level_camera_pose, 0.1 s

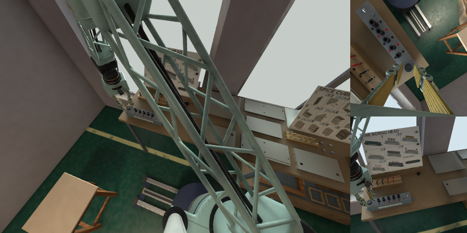R -332 694 537, 0 100 0, -89 0 -45, 38. Base. Camera 781, 0 84 55, 100 0 0
R417673384500600500411500455038 B500500500

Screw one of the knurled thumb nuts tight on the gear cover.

R417673384500600500411500455000
